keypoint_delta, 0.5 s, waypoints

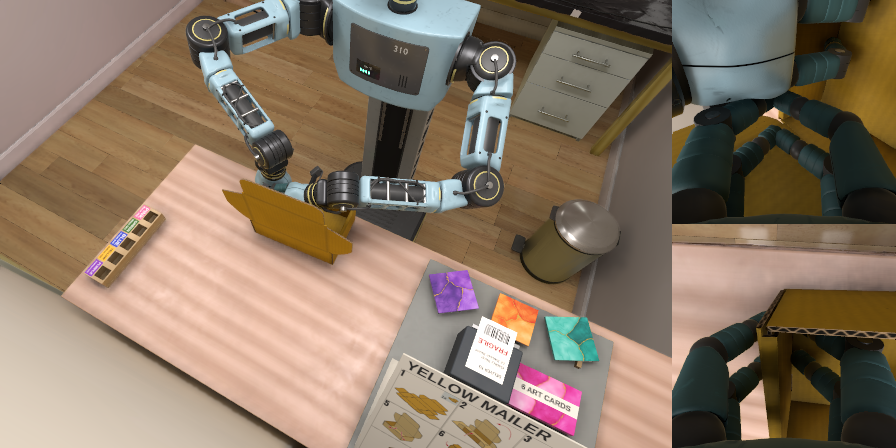R -164 884 557, -13 99 6, 90 14 -41, 9, tips 19 -12 131, 19 13 131, -19 13 131, -19 -12 131. L -152 811 487, -76 62 20, 58 79 -22, 0, tips 19 -2 127, 19 -10 133, -19 -8 132, -19 -1 126. Base. Camera 911, 0 88 48, 100 0 0

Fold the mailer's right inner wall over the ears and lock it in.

R518500489509501498492498505t500519491i500472486m500473486r500527486 L652479436577587477445444515t500560506i500447499m500445499r500564505 B500500500
